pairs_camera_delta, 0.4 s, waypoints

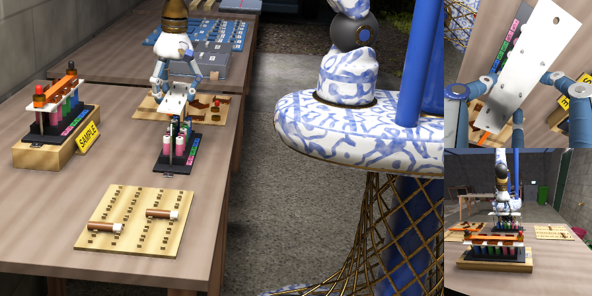R -117 -127 1352, -6 91 40, -99 -9 6, 70, tips 0 -42 149, 39 21 147, -38 22 147. Base. Camera 557, 5 -92 -39

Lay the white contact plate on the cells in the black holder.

position x=+2 y=+13 z=-7 rotation rx=-0.3 ry=-0.1 rz=-0.4 grip=-15 thumb thumb_x=+0 thumb_y=+13 thumb_z=-2 index index_x=-6 index_y=-10 index_z=-2 middle middle_x=+6 middle_y=-10 middle_z=-2 | base forward=+0 left=+0 turn_left=+0.0
